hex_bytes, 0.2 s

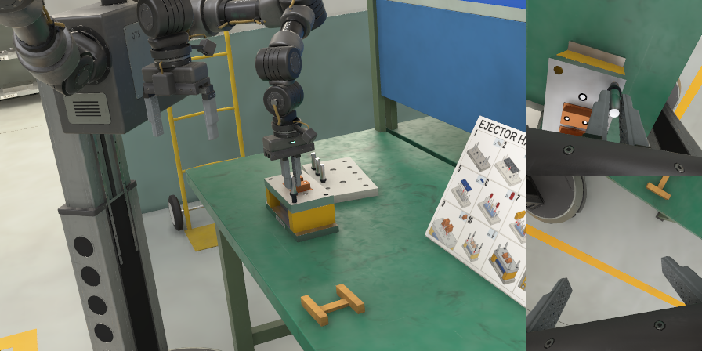R -182 347 1174, 0 100 0, 87 0 -48, 110. L 0 604 1516, 0 100 0, -93 0 -38, 13. Base. Camera 1568, -4 36 93, 99 11 0

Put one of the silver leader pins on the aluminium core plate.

800800800800800800000800801892800800800EDB800800800
